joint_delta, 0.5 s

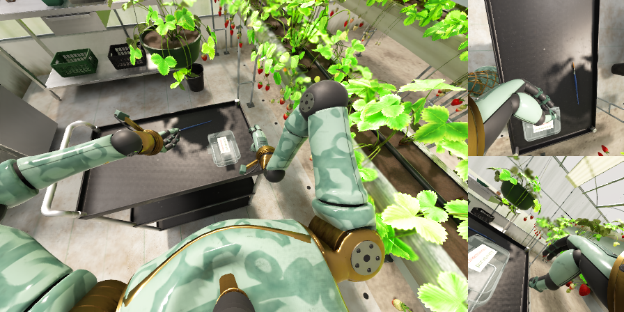R joints 121 10 10 136 8 86 -2, 432 -173 995, 56 4 -83, 81 -24 53, 48, tips 13 9 105, 18 70 105, 4 70 105. L joints 116 41 59 111 77 44 29, 483 84 1061, 71 -63 -32, 10 -36 93, 6, tips 13 -30 105, 18 -48 105, 4 -48 105. Torso joints 759. Camera 121 -17 1482, 47 -13 -87, -27 -96 0

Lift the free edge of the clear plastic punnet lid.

R481477430467370429465501t500500500i500500500 L287457509433397386681501t500500499i500500500m500500500
